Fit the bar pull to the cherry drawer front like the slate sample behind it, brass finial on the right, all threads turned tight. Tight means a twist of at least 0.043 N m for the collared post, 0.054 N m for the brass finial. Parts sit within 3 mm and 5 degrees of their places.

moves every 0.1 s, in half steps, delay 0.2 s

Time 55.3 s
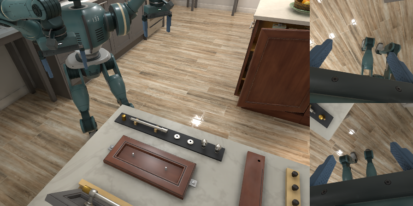C541 R418596403500600500411500455110e356555443 L498595486500600500411500454110e502546560

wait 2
B501502498
B503505496
B505507494
B506509492
B507511490
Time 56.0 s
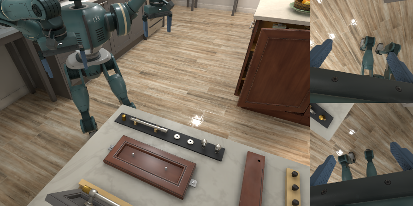C541 R418596403500600500411500455110e356555443 L499594486500600500411500455110e503546560

B509514488
B510516487
B512518485
B513520483
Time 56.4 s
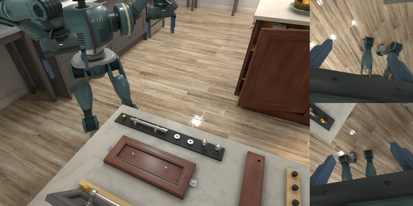C541 R420596401500600500409500458110e359555443 L503594481500600500409500458110e509546556

B514522481
B515524479
B517525478
B518527476
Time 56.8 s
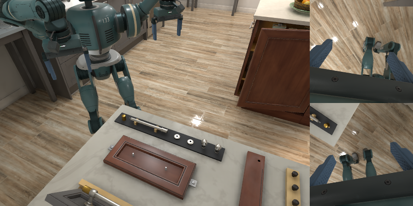C541 R423596399500600500407500463110e364555444 L511594474500600500407500462110e519546549

B519529475
B520530474
B521532472
B522533471
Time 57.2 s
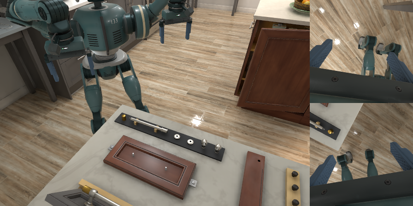C541 R427596395500600500405500470110e371555444 L519594464500600500405500469110e533546538

B523535469
B524536469
B525537468
B525538467
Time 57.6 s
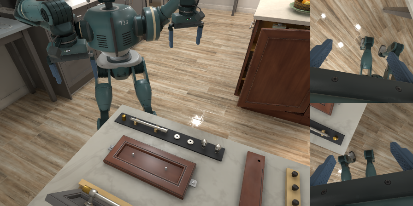C541 R431596390500600500402500478110e379555444 L529594451500600500403500478110e549546524

B526539466
B527539466
B527539466
B527540465
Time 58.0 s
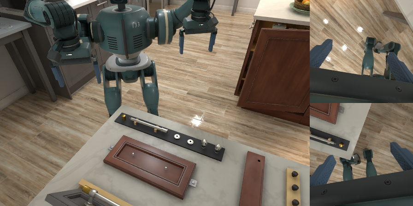C541 R435596384500600500401500488110e389555442 L539594435500600500401500487110e565546505

B527541464
B527541464
B528541464
B528541464
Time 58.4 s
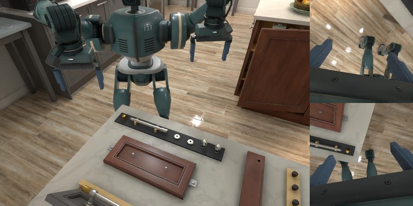C541 R439596377500600500400500498110e398555440 L547595417500600500400500498110e581546484

B527540465
B527541464
B527541464
B527539466
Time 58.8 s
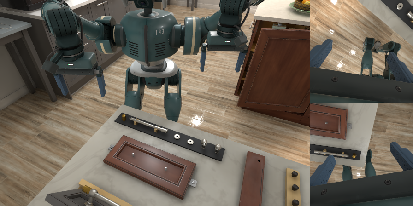C541 R441596370500600500400500507110e408555437 L552595400500600500400500507110e594546462

B527539466
B525538467
B524537468
B524536468
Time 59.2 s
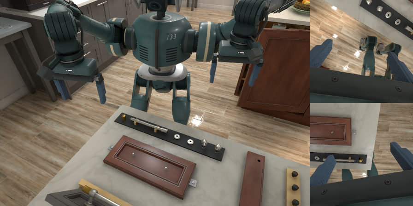C541 R444596362500600500402500519110e417555432 L558595378500600500402500518110e605546438

B523534470
B523534471
B522533472
B521531472
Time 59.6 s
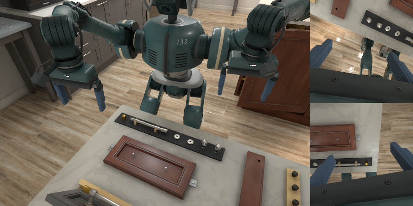C541 R445596355500600500404500528110e425555428 L560595361500600500404500527110e612546416

B519529474
B518528476
B517526478
B516524479
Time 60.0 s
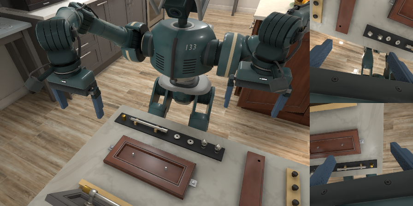C541 R445596349500600500406500535110e432555423 L560594346500600500406500535110e617546396

B515522480
B513520482
B512519484
B511517486
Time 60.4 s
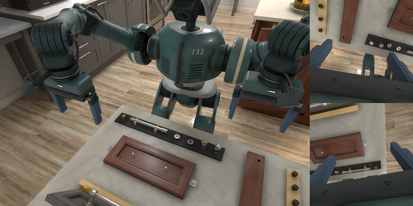C541 R445596345500600500408500540110e436555419 L560595336500600500408500540110e620546380

B509515488
B508512489
B506510491
B505508493
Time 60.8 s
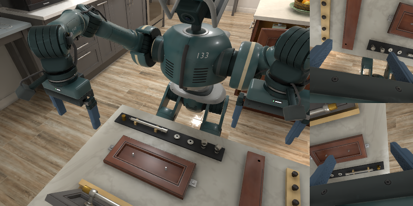C541 R445596342500600500410500544110e440555416 L560595327500600500410500544110e621546369

B503506495
B502503498
hold
hold
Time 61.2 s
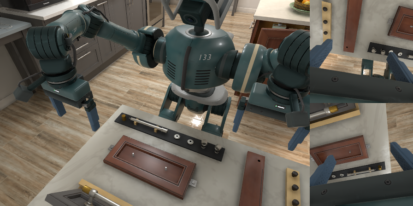C541 R445596340500600500411500546110e441555414 L559595324500600500411500546110e622546364

hold
R495502521498498500500 L500500500500500500460
R491504544498496500500 L500500500500500500460
R484504574496492501500 L500500502500500500460
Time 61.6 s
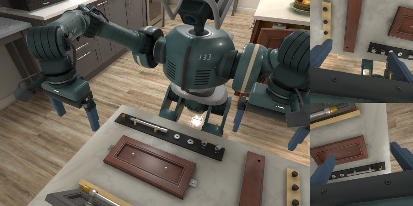C541 R445596341500600500411500546110e441555414 L559595324500600500411500546110e622546364

R480504597494490503500 L500500500500500500460
R477506607494490503500 L500500500500500500460
R478506609496490501500e450506614 L498498500500500500460
R478508609496488501500e456514613 L500500500500500500463
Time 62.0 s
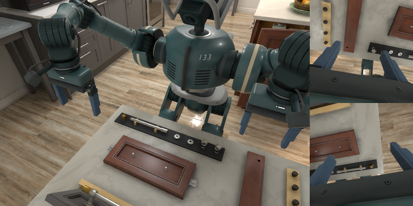C541 R442597357498600496409500541110e431553430 L559595324500600500411500546075e622546364

R478508611496488501500e460526612
R476508611496488503500e465540609
R476508611496488503500e469552609
R478506609496488503500e475562604
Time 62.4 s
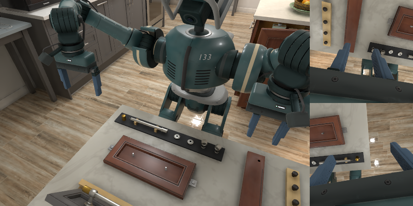C541 R437598380498600491406501533110e421556454 L559595324500600500411500546039e622546364

R479506605496490501500e479574591
R482506584498492500500e483572568
R488504559498494500500
R493502532
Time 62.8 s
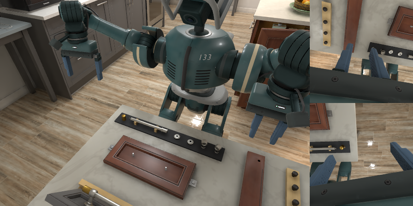C541 R432600403497599487403501526110e415570476 L559594324500600500411500546034e622546364

hold
hold
hold
hold
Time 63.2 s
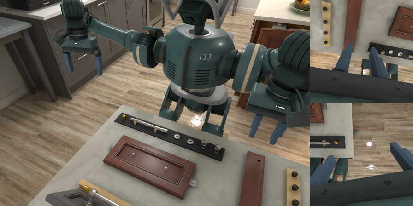C541 R431600408497599486403500524110e414577482 L559595324500600500411500546034e622545364

L502498500
L506498499500498500500
L514496498498494502500
L524494496498492502500
L532494495498490502500e523506516
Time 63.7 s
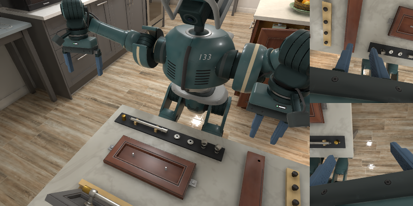C541 R431600408497599486403500524110e414577482 L560594324500600500411500545034e622546364

L537492494499486504500e526506520
L544492495499484506500e534510523
L550494496499482506500e538514524
L554496497499482506500e543518525
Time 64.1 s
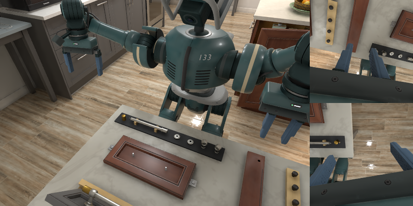C541 R431600408497599486403500524110e414577481 L566593323497600499408498538034e627547367

L557498499499480508500e545524525
L559500500502480510500e547530527
R500500500 L559506502504480512500e547536527
L556512505504480513500e547542525
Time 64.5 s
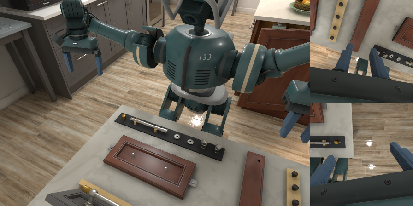C541 R431600408497599486403500524110e414577482 L577592322492600497404493526034e636551372

L552518506505480515500e548548522
L546522509507482515500e544552519
L538528510509484515500e538558512
L528534510511488516500e536566506
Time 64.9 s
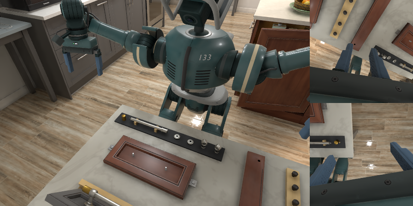C541 R431600408497599486403500524110e414577482 L588594323482598498402482511034e646560378

L518538509511490516500e531570501
L506538509511494516500e523570494
L494538511511498516500e513570484
L482536511512502514500e506566477
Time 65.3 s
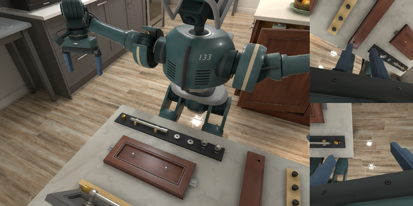C541 R431600408497599486403500524110e414577482 L594601325470595503405470500034e654574379

L469536511512506512500e499564470
L459532509510508511500e491560461
L451526510507512507500e485556456
L445520511507514505500e476548451
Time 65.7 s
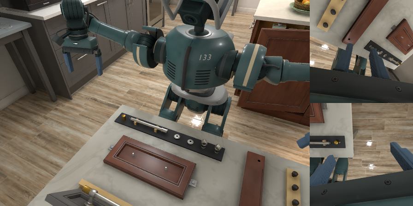C541 R431600408497599486403500524110e414577482 L592608327461591510408461498034e656588375

L441514514505516503500e471540448
Re502496502 L438508514502518500500e465526447
L440504516499520496500e463512445
Re500502500 L436496519497520492500e454502443
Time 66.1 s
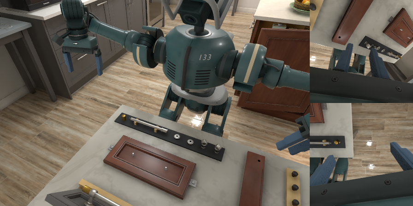C541 R431600408497599486403500524110e414577482 L579613329457588519410456505034e651599365

L436492519494520491500e454492445
Re500500500 L448494519494518489500e456486455
Re500502500 L454492518492516487500e457478461
L456490517490516488500e458472464
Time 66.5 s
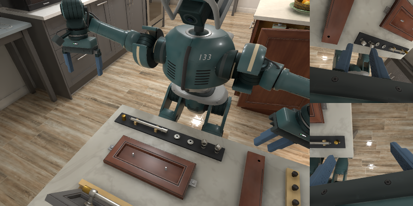C541 R431600408497599486403500524110e414576482 L568613333464590523410460517034e643600354

L460488517488514486500e458466468
L468488515487512484500e463466474
L474488512485510484500e464466478
L478488512486508486500e469462485
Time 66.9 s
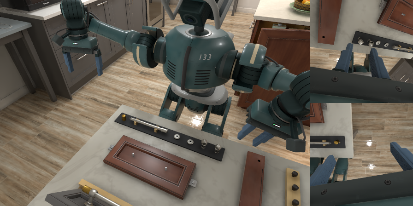C541 R431600408497599486403500524110e414577482 L557611337477595519409472532034e634594346

L482490511488508486500e472462488
L487490508488506488500e474464492
L489492506488504488500e477468494
L493492505490504489500e481470497
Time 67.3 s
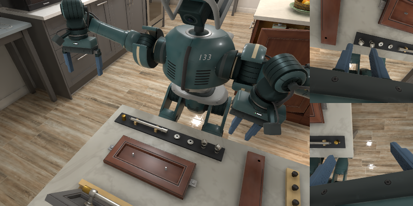C541 R431600408497599486403500524110e414577482 L553609339490599510409486540034e627586342

L492494503492502491500e486476498
L496494503493502495500e490484500
L498496502495502495500
L498496502
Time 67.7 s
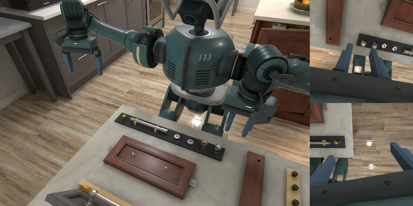C541 R431600408497599486403500524110e414577482 L551607340498600503410497543034e623580341

L498498500498500498500
hold
hold
L482514515
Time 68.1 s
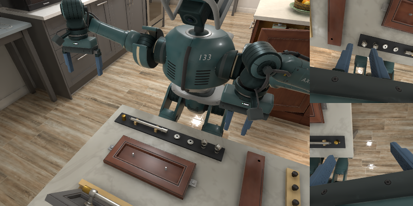C541 R431600408497599486403500524110e414577482 L550606341500600500410500543034e621579341

L461528535
L439544557e452488482
L423554572e431486477
L415560577e413490474
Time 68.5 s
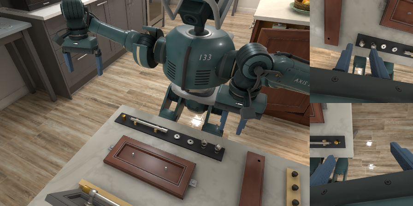C541 R431600408497599486403500524110e414577482 L547609344500600500410500544034e618578340

L412562580e400496474
L414560579502498502500e391498482
L417560577e389498490
L431550562
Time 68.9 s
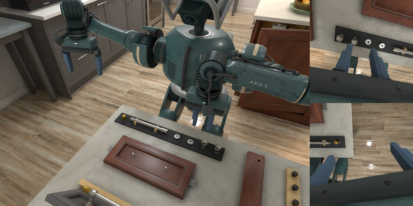C541 R431600408497599486403500524110e414577482 L530621359501600499410501544034e600576334

L449536547
L474518525
L489506508
hold
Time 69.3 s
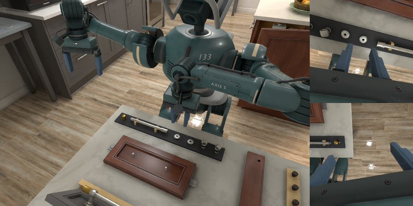C541 R431600408497599486403500524110e414577482 L516632373500600500410500543034e580576333

hold
L502518502500502500500
L505536505
L507554507500504500500
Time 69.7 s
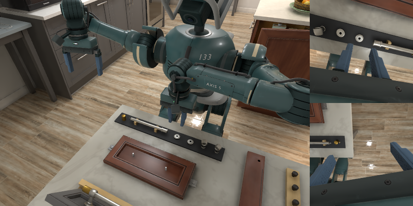C541 R431600408497599486403500524110e414577482 L514632374500600500410500543034e579576333

L507564507
L507562505500502500500
L503550504
L500540502
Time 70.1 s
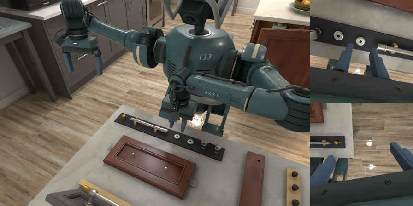C541 R431600408497599486403500524110e414577482 L515641375500600500411500545034e578581332

L500534500
L500528500
L500520500
hold
